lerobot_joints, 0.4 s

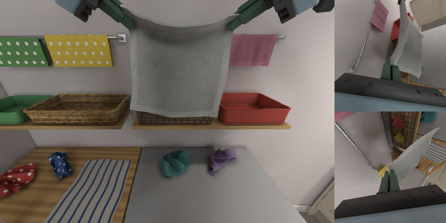R joints 140 42 -71 84 108 -73 -54, 509 -152 673, 60 61 -52, -64 -2 -77, 3. L joints 156 36 -96 85 -60 57 128, 506 90 676, 60 -62 -50, -64 0 -77, 3. Torso joints 485. Base. Head 0 26. Camera 148 2 619, 90 0 -44, 0 -100 0
{"right_j1.pos": 140.0, "right_j2.pos": 42.0, "right_j3.pos": -71.4, "right_j4.pos": 84.3, "right_j5.pos": 107.8, "right_j6.pos": -73.4, "right_j7.pos": -54.0, "right_grip.pos": 3, "left_j1.pos": 156.2, "left_j2.pos": 36.5, "left_j3.pos": -96.2, "left_j4.pos": 84.9, "left_j5.pos": -59.7, "left_j6.pos": 57.5, "left_j7.pos": 128.2, "left_grip.pos": 3, "t1.pos": 484.7, "forward.pos": 0.0, "left.pos": 0.0, "turn_left.pos": 0.0, "pan.pos": 0.0, "tilt.pos": 26.0}

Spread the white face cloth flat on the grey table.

{"right_j1.pos": 139.9, "right_j2.pos": 42.1, "right_j3.pos": -71.3, "right_j4.pos": 84.2, "right_j5.pos": 107.9, "right_j6.pos": -73.4, "right_j7.pos": -54.1, "right_grip.pos": 0, "left_j1.pos": 156.2, "left_j2.pos": 36.2, "left_j3.pos": -96.2, "left_j4.pos": 84.7, "left_j5.pos": -59.7, "left_j6.pos": 57.5, "left_j7.pos": 128.3, "left_grip.pos": 2, "t1.pos": 484.7, "forward.pos": -3.2, "left.pos": -34.6, "turn_left.pos": 0.0, "pan.pos": 0.0, "tilt.pos": 26.1}
